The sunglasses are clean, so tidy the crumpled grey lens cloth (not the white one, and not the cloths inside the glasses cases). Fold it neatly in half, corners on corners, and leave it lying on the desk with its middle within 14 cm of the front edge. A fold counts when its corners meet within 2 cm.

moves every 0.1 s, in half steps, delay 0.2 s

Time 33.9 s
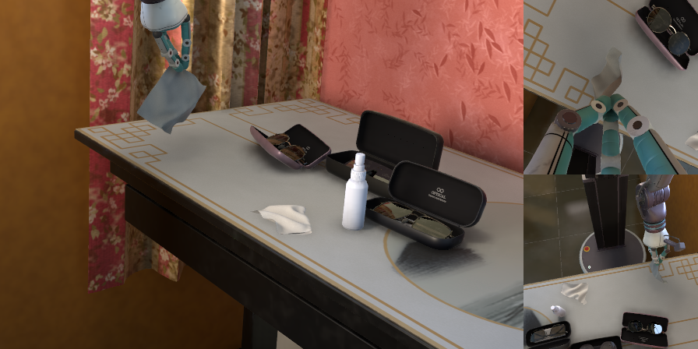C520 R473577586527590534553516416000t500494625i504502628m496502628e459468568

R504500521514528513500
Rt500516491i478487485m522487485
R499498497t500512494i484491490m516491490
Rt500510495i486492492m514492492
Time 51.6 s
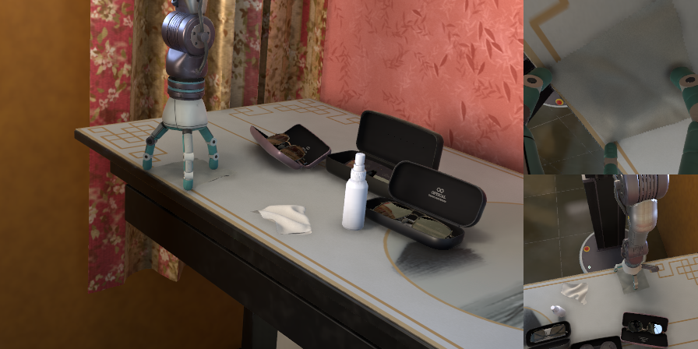C520 R477618564499600499595501468114t500436623i555532623m445532623e473504561

R479500481
R481500482i499499501
R481500484500502500500
R488500488
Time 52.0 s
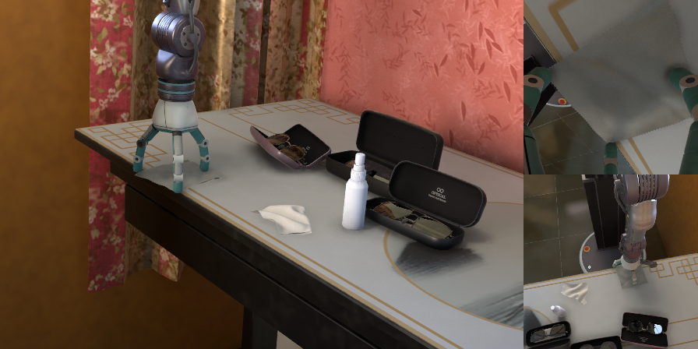C520 R473618561499600499594500467114t500436623i555532623m445532623e473504561

R496498495500500500500
R499490497
R499478497501502498500t500506500i494496501m505497500
R499472497507516492500t500512500i490494500m510494500
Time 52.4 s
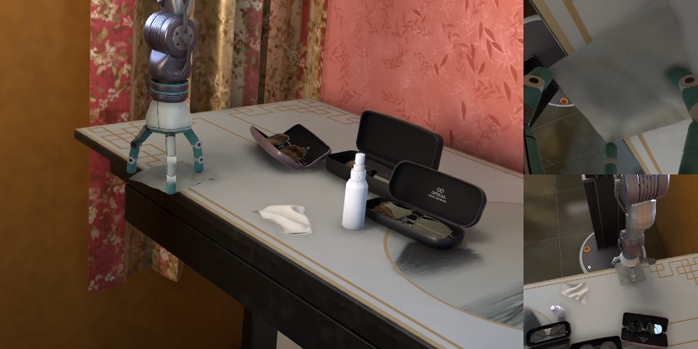C520 R471618559499600499594500466114t500436624i555532623m445532623e473504561

R496472495514534485500m510494500
R496478495523550481500t500508499i493496499m508495499
R495484493528558479500t500505500m504498500
R493488492533562480500t500497500i498499500
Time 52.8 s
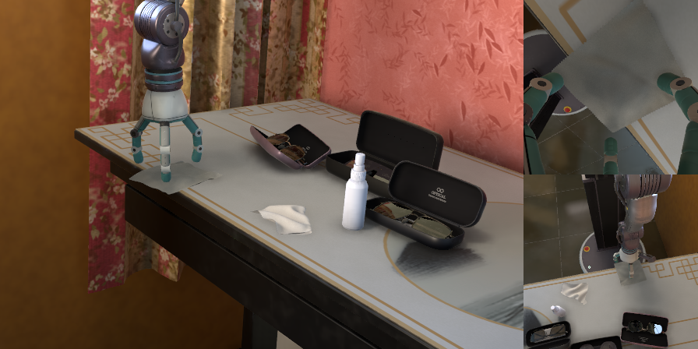C520 R471613559507600506587497451092t500447624i545526623m454526623e473499561

R493490492539562481500t500501500i491495500m509495500
R495490493542560483500i499500500m501499500
R495492493543558486500i496498500m504498500
R495492493543552490500t500502500i503502500m497502500
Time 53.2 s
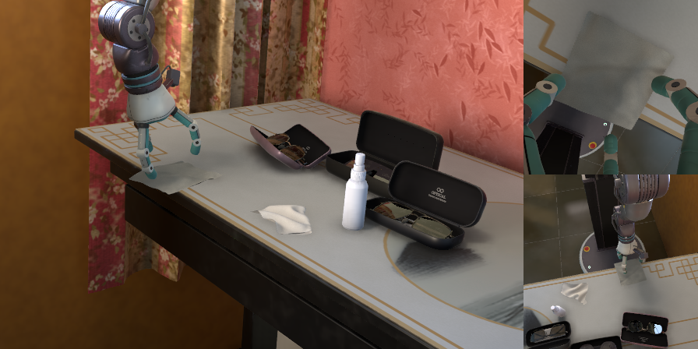C520 R470610558527594523557504418082t500449624i540523623m460523623e473503561

R497492494540544491500
R499496495526526495500
R499498497
hold
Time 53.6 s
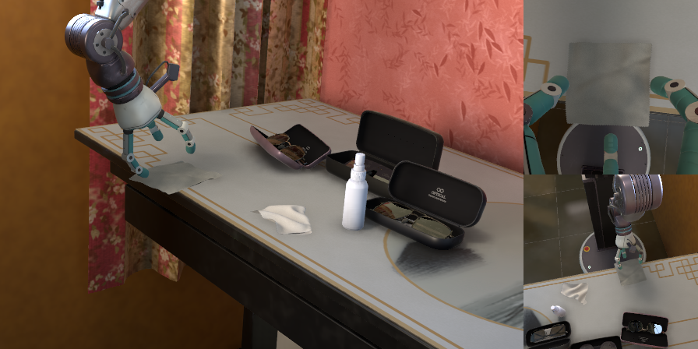C520 R469608557543583536526527407082t500451623i541524623m459524623e471514559

R501500498500500500500
R499504497t500502500i499499500m501500500
R496520495t500506500i493496500m506496500
R492534493t500504500i496498500m504498500
R491538492t500504500i495497500m505497500
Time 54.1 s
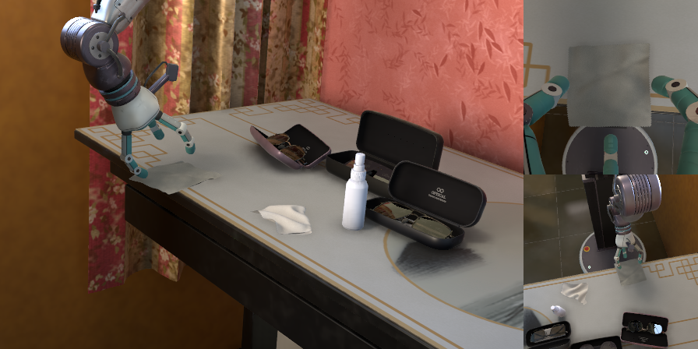C520 R469608557544582537525529407083t500452623i542524623m458524623e471516559

R492532493i498499500m502499500
R496524495
R498518499t500503500i498499500m503498500
R503512502t500502500i496498500m504498500
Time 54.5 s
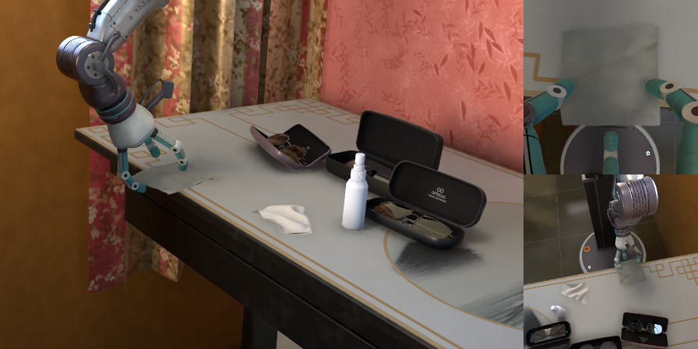C520 R468616556544582537525529408072t500457623i536521623m463521623e469523558

R507508504500500500500t500507499i491495499m509495499
R512506507t500501500i498499500m502499500
R515504511t500507499i493496499m507496499
Rt500504500i499499500m501499500
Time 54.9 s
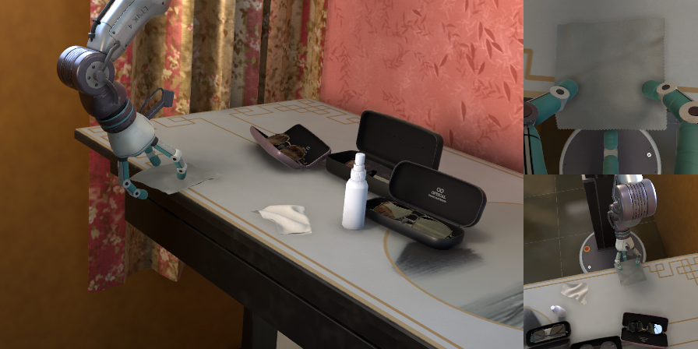C520 R468619557544582537525529408064t500460623i533519623m467519623e468525557

R501498498i495497499m505497499
R497498494t500503500i499499500m501499500
R496498495t500503500i496498500m504498500
R496498495t500508499i491495498m509495498
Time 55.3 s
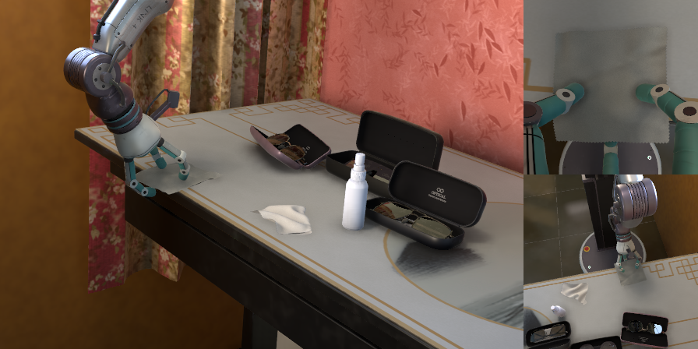C520 R470619559544582537525529408053t500466623i528516623m472516623e468524557

R496496495t500504501i497498501m503498501
R497496494t500504501i498499501m502499501
R497498494t500501500i500500501m500500501
R496498495t500507498i492495498m508495498
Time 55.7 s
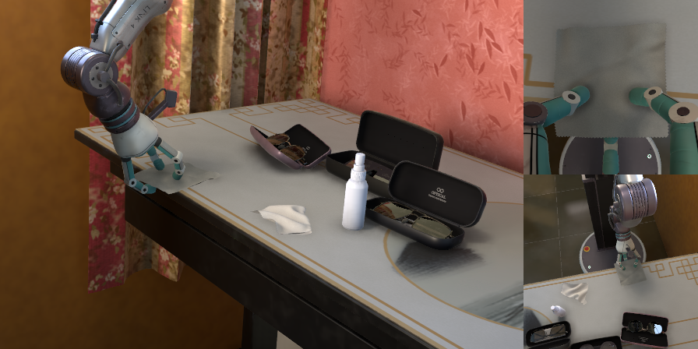C520 R469619558544582537525529408039t500472623i522513622m478513622e468524557

R496498495t500506500i496498500m504498500
R496498495t500504500i497498500m503498500
R497498494t500503501i498499501m502499501
R497498494t500504501i497498501m503498501
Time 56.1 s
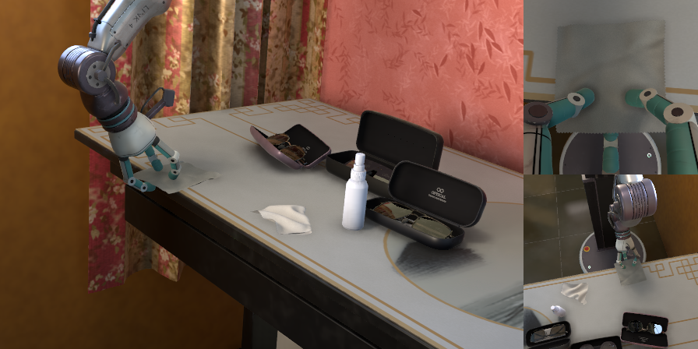C520 R468618557544582537525529408030t500477622i518511622m482511622e468525557

R496498495t500504500i497498500m504498500
R496498495t500505500i496498500m504498500
R498496496t500504498i495497498m505497498
R499496495t500508496i490494495m510494495
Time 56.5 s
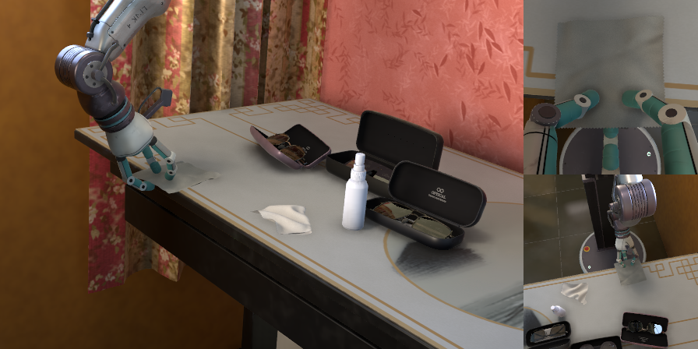C520 R467618556544582537525529408024t500481623i516509623m484509623e468525557

R497498494t500504500i496498500m504498500
R496498495
R496498495i501500503m500500503
R496498495t500503501i498499501m502499501
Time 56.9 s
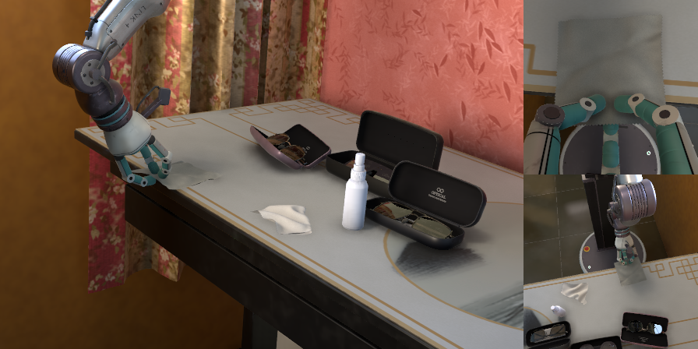C520 R467618556544582537525529408008t500488621i509505620m491505620e468525557

R497498494t500504500i496498500m504498500
Rt500505500i496497500m505497500
R499494497t500505500i496498500
R499478497497500505500t500505500i496498500m504497500
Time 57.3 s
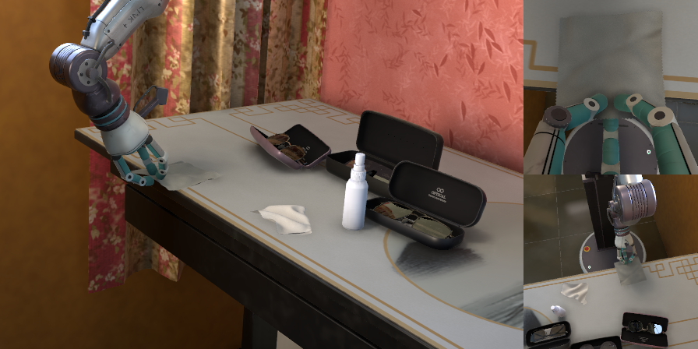C520 R466617555544582537525529408006t500490623i509505623m492505623e468526557

R497460494492500509500t500505500i495497500m506497500
R493444489486500515500t500506499i494497499m507496501
R487436486483500520500t500507499i492495501m508495501
R481434482481500524500t500505497i490494499m509495495
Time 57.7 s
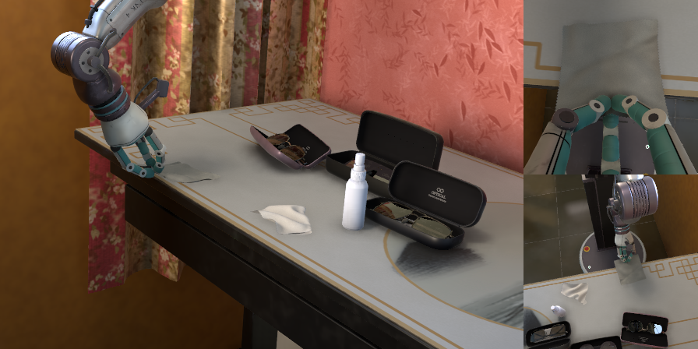C520 R465613554541584535524527407001t500493624i506504625m494504625e469521558

R476436477481500524500t500511494i486492490m519489490
R476442477482500522500t500516490i479488483m527484484
R479452481483500520500t500517490i478487481m529483482
R486472487490500513500m529483482
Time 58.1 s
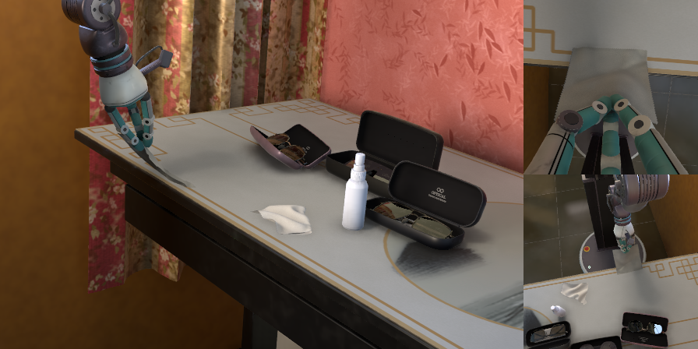C520 R461599551527593523520518404000t500496624i504502627m493504628e473502561

hold
hold
Rm529483481
hold
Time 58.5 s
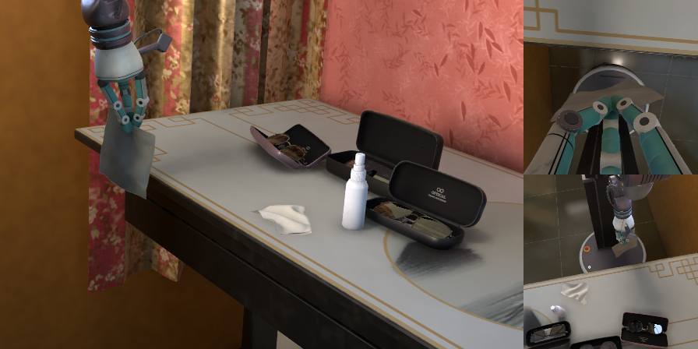C520 R458593548519597516519512403000t500496624i504502626m494504629e473492561

hold
hold
hold
hold
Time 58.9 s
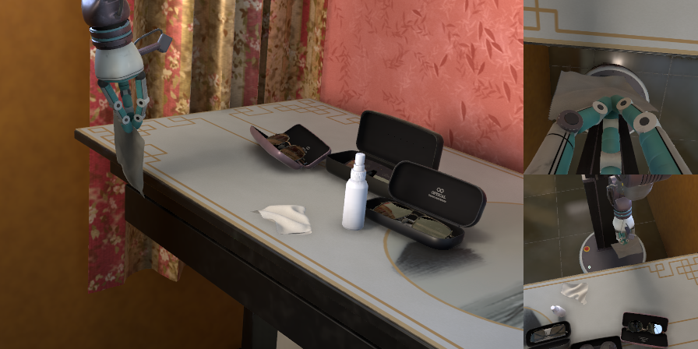C520 R458593548519597516519512403000t500496624i504502626m494504629e473492561

hold
hold
hold
hold
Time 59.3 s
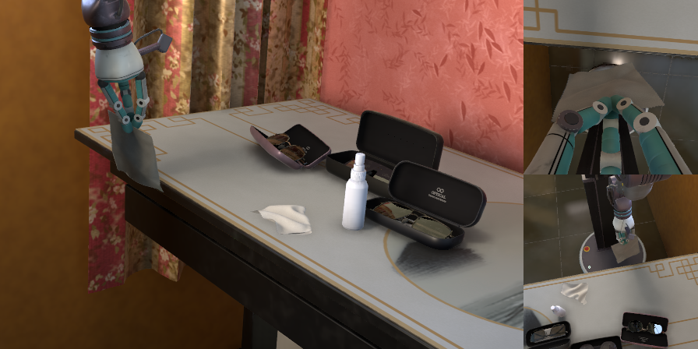C520 R458593548519597516519512403000t500496624i504502626m494504629e473492561

hold
hold
hold
hold
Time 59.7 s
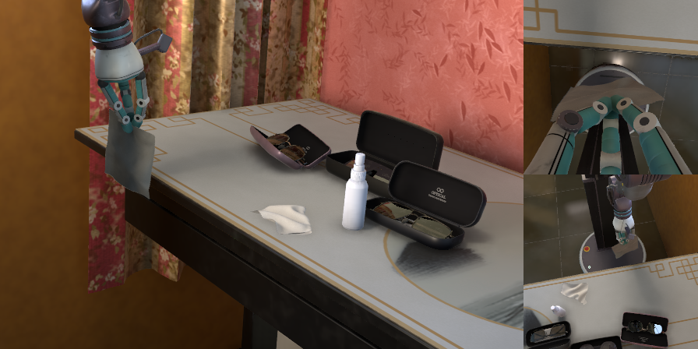C520 R458593548519597516519512403000t500496624i504502626m494504629e473492561

hold
hold
hold
hold
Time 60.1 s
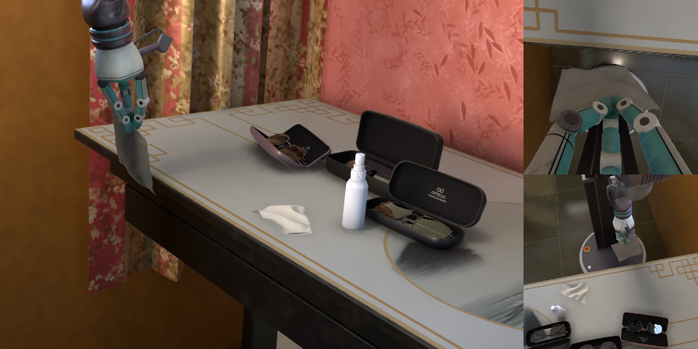C520 R458593548519597516519512403000t500496624i504502626m494504629e473492561

hold
hold
hold
hold
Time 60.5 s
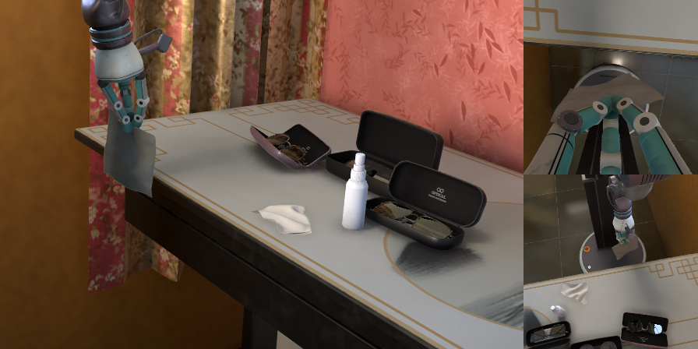C520 R458593548519597516519512403000t500496624i504502626m494504629e473492561

hold
hold
hold
hold
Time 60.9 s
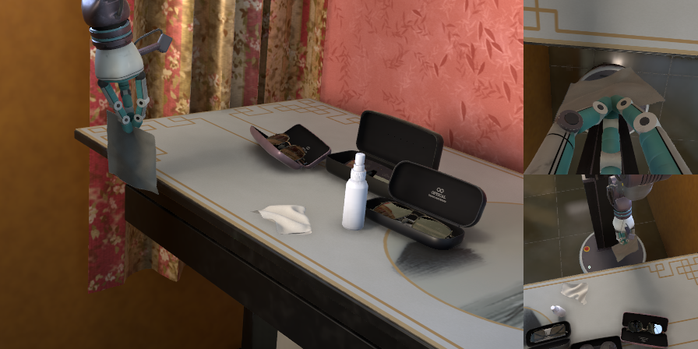C520 R458593548519597516519512403000t500496624i504502626m494504629e473492561

hold
hold
hold
hold
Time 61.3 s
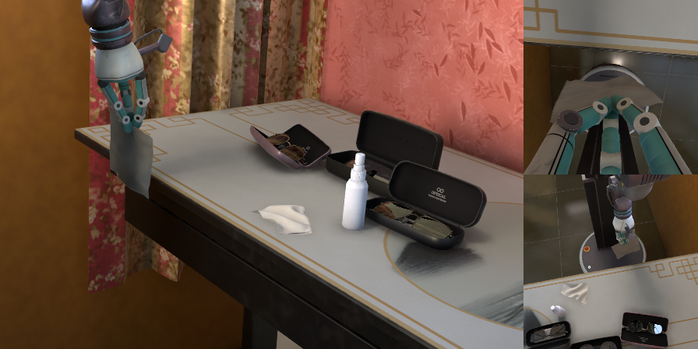C520 R458593548519597516519512403000t500496624i504502626m494504629e473492561

hold
hold
hold
hold
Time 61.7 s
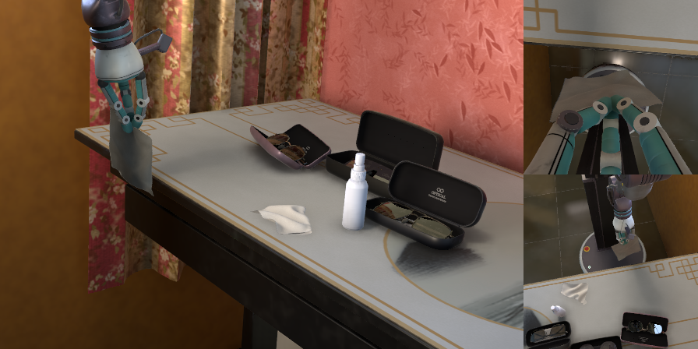C520 R458593548519597516519512403000t500496624i504502626m494504629e473492561

hold
hold
hold
hold
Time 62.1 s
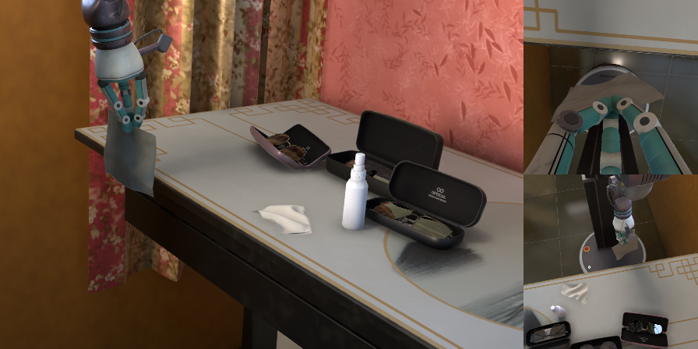C520 R458593548519597516519512403000t500496624i504502626m494504629e473492561

hold
hold
hold
hold
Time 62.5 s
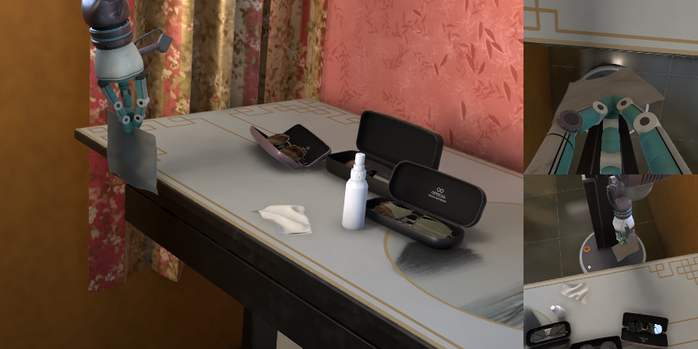C520 R458593548519597516519512403000t500496624i504502626m494504629e473492561

hold
hold
hold
hold
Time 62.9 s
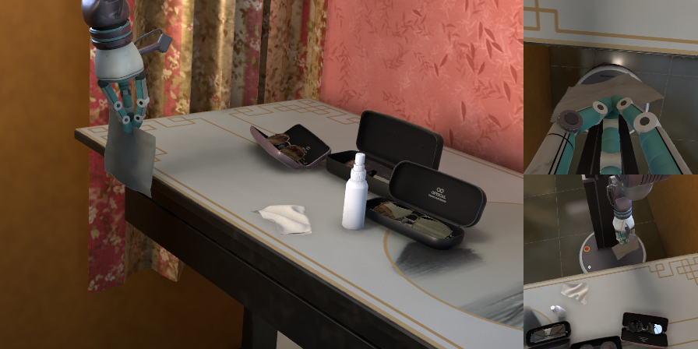C520 R458593548519597516519512403000t500496624i504502626m494504629e473492561

hold
hold
hold
hold
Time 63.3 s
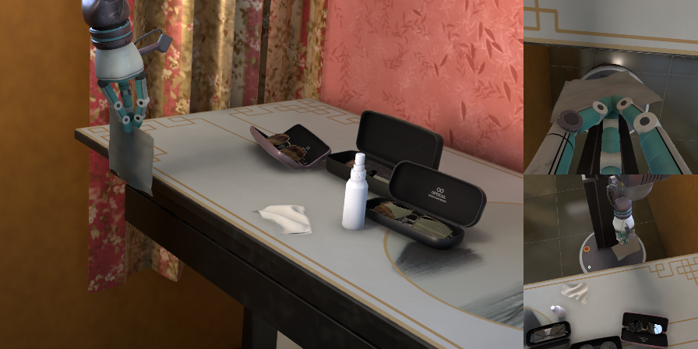C520 R458593548519597516519512403000t500496624i504502626m494504629e473492561

hold
hold
hold
hold
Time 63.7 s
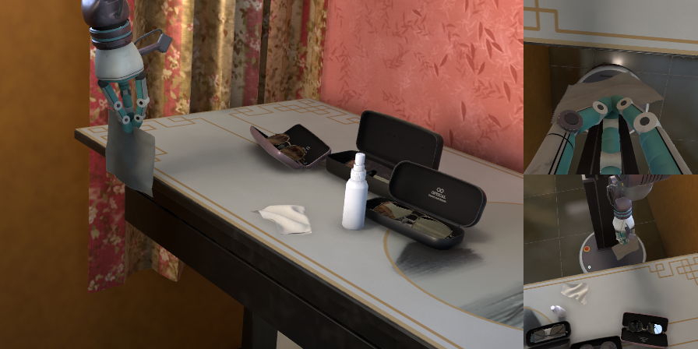C520 R458593548519597516519512403000t500496624i504502626m494504629e473492561

hold
hold
hold
hold
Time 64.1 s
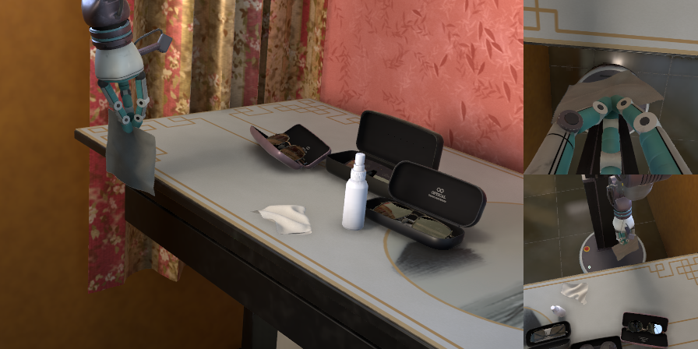C520 R458593548519597516519512403000t500496624i504502626m494504629e473492561

hold
hold
hold
hold
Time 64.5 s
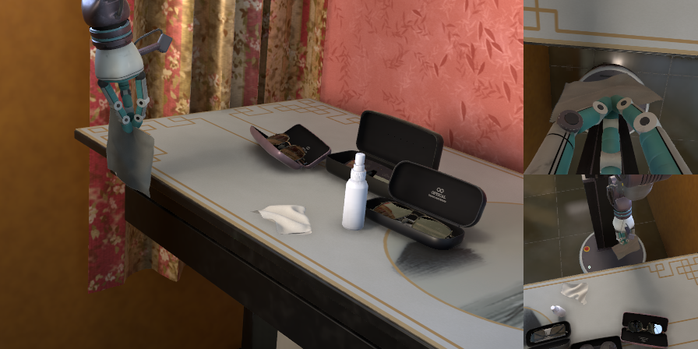C520 R458593548519597516519512403000t500496624i504502626m494504629e473492561

hold
hold
hold
hold
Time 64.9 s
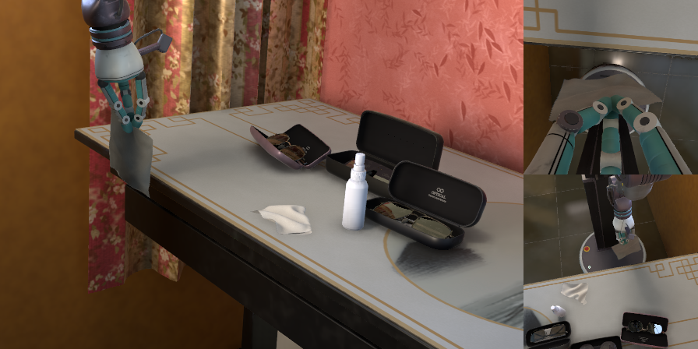C520 R458593548519597516519512403000t500496624i504502626m494504629e473492561

hold
hold
hold
hold
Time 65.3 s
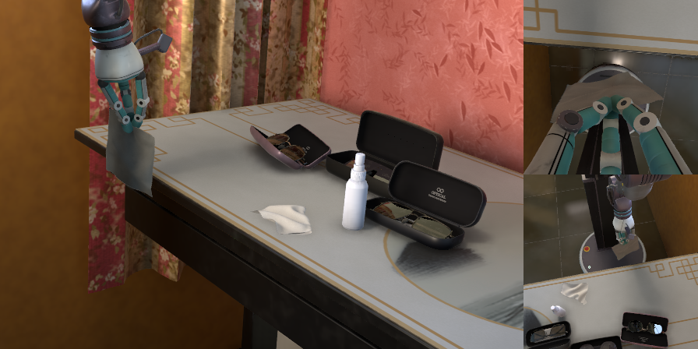C520 R458593548519597516519512403000t500496624i504502626m494504629e473492561

hold
hold
hold
hold
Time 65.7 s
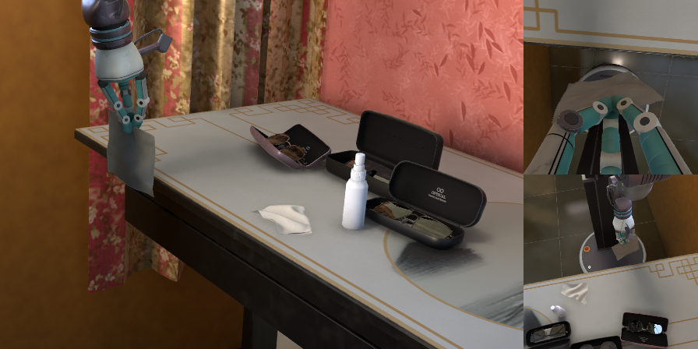C520 R458593548519597516519512403000t500496624i504502626m494504629e473492561

hold
hold
hold
hold
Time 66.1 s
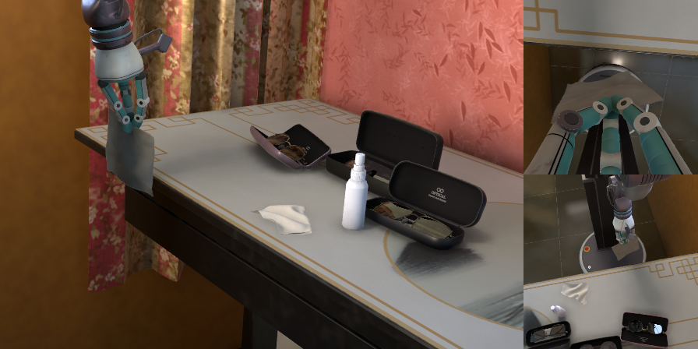C520 R458593548519597516519512403000t500496624i504502626m494504629e473492561

hold
hold
hold
hold
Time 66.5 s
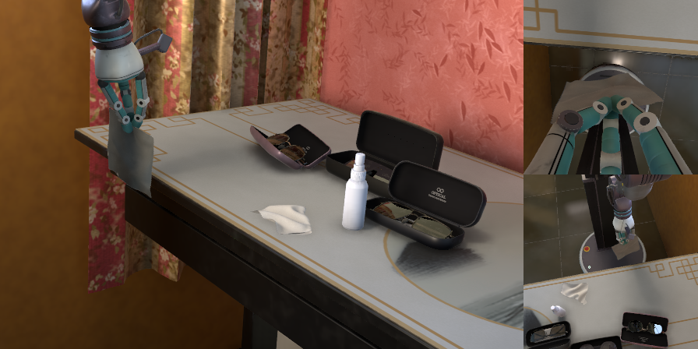C520 R458593548519597516519512403000t500496624i504502626m494504629e473492561

hold
hold
hold
hold
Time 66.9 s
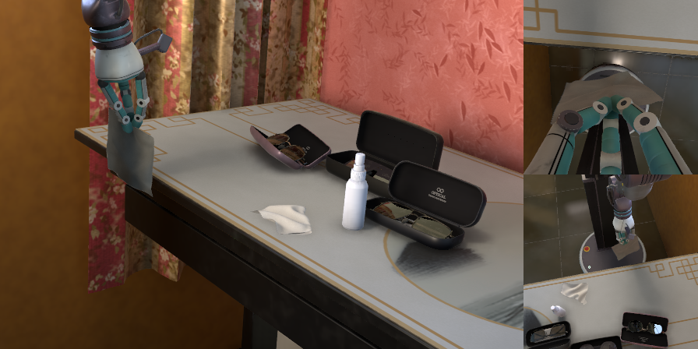C520 R458593548519597516519512403000t500496624i504502626m494504629e473492561

hold
hold
hold
hold
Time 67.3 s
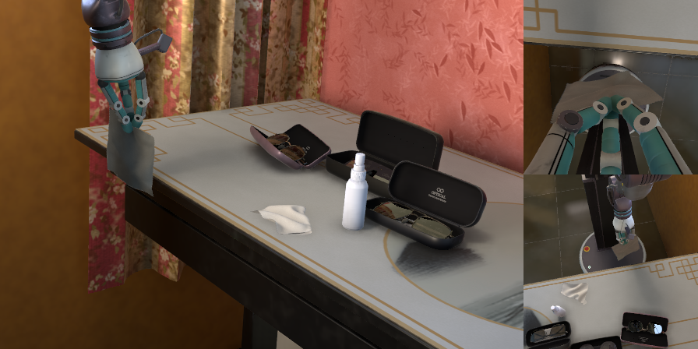C520 R458593548519597516519512403000t500496624i504502626m494504629e473492561

hold
hold
hold
hold
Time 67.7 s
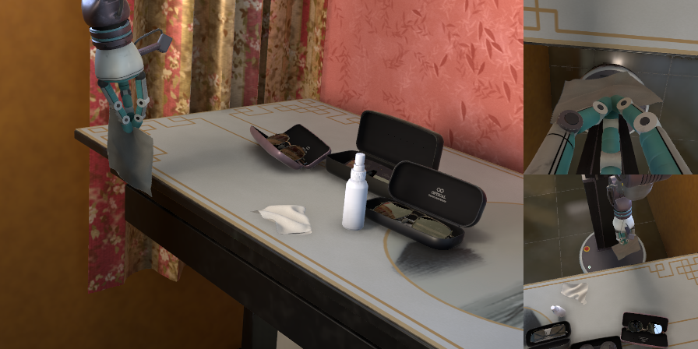C520 R458593548519597516519512403000t500496624i504502626m494504629e473492561

hold
hold
hold
hold
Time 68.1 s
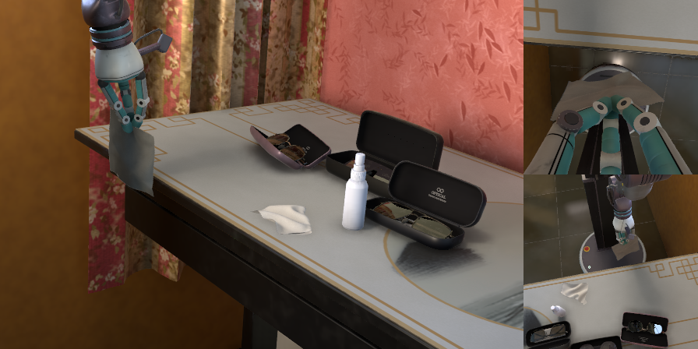C520 R458593548519597516519512403000t500496624i504502626m494504629e473492561

hold
hold
hold
hold
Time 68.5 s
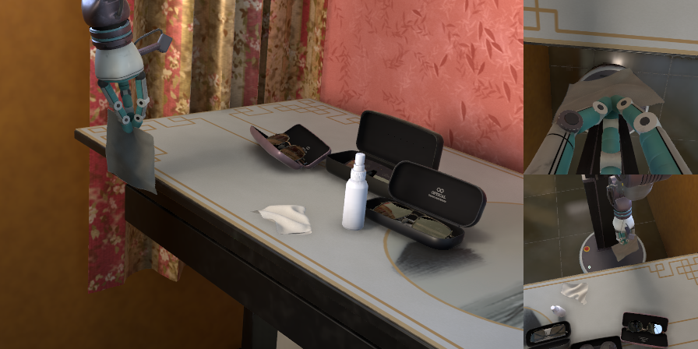C520 R458593548519597516519512403000t500496624i504502626m494504629e473492561

hold
hold
hold
hold
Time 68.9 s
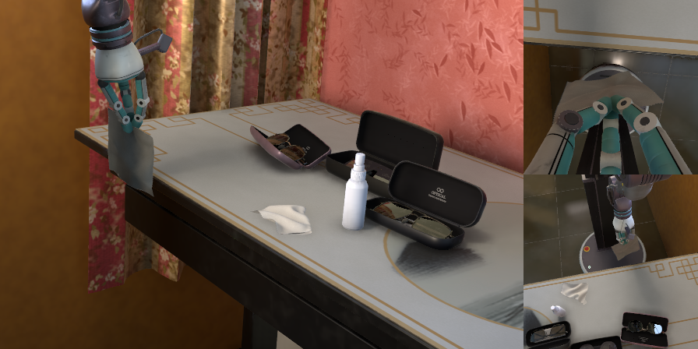C520 R458593548519597516519512403000t500496624i504502626m494504629e473492561

hold
hold
hold
hold
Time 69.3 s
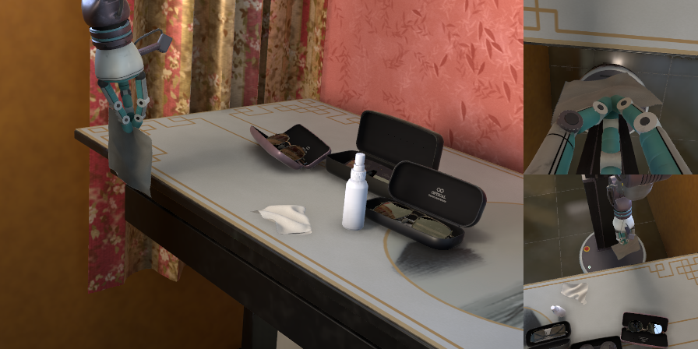C520 R458593548519597516519512403000t500496624i504502626m494504629e473492561

hold
hold
hold
hold
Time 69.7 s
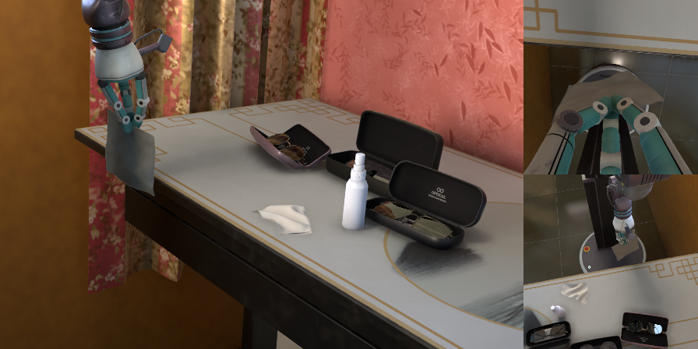C520 R458593548519597516519512403000t500496624i504502626m494504629e473492561

hold
hold
hold
hold
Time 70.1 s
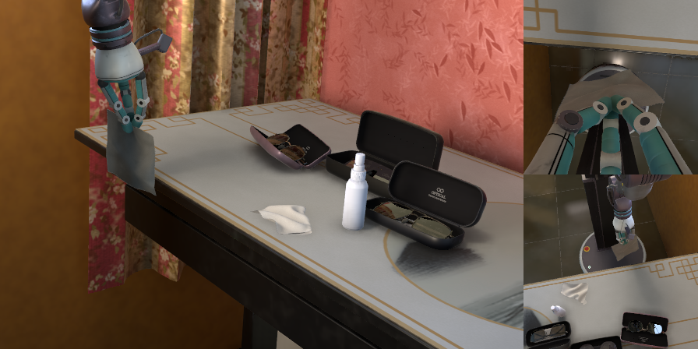C520 R458593548519597516519512403000t500496624i504502626m494504629e473492561

hold
hold
hold
hold
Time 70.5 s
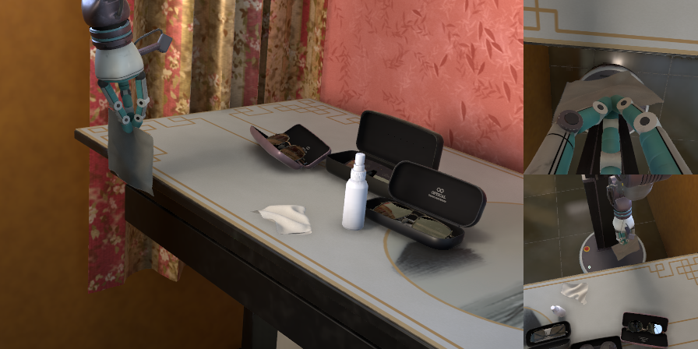C520 R458593548519597516519512403000t500496624i504502626m494504629e473492561

hold
hold
hold
hold
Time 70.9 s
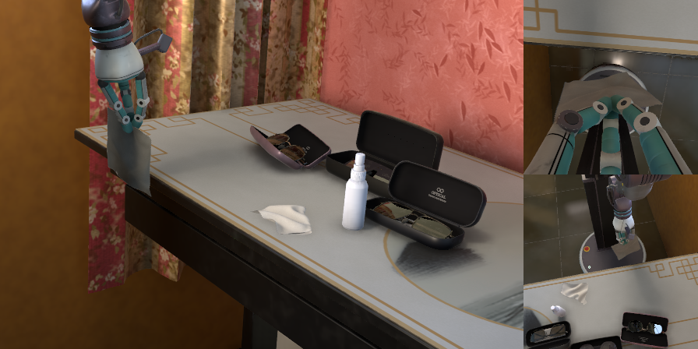C520 R458593548519597516519512403000t500496624i504502626m494504629e473492561

hold
hold
hold
hold
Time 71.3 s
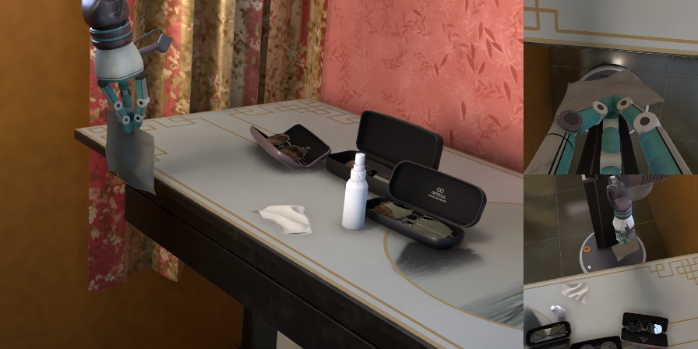C520 R458593548519597516519512403000t500496624i504502626m494504629e473492561

hold
hold
hold
hold
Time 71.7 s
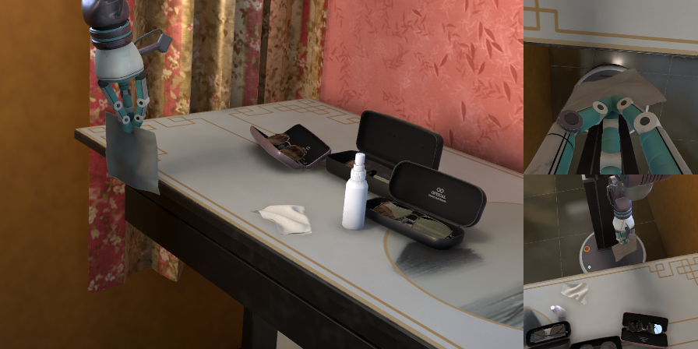C520 R458593548519597516519512403000t500496624i504502626m494504629e473492561

hold
R512508484499500497500
R525518468500500493500
R535524460499498490500
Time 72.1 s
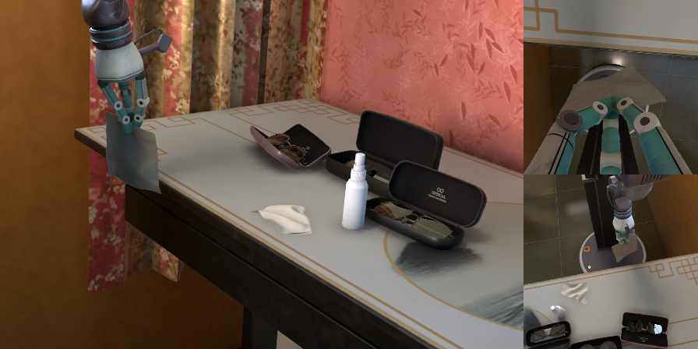C520 R458593548519597516519512403000t500496624i504502626m494504629e473492561

R539526458497498489500
R539526458495498488500
R538526459495496488500
R544526472497496485500
